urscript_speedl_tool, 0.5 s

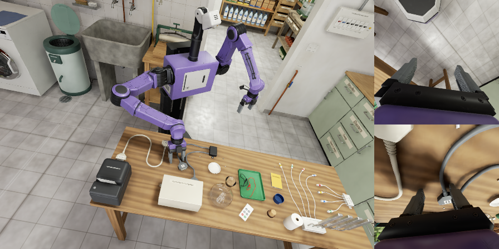R 86 931 597, 11 94 -32, 95 0 32, 62. L 538 824 987, 0 100 0, 87 0 50, 94. Base. Camera 1790, 11 72 68, 99 -16 0

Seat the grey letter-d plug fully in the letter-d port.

speedl(in_tool([-0.048, 0.027, 0.019, -0.05, 0.00, -0.16]), a=5) # right
rq_move(86) # right
speedl(in_tool([0.000, 0.000, 0.000, 0.00, 0.00, 0.00]), a=5) # left
rq_move(0) # left
set_base([0.000, 0.000, 0.000])
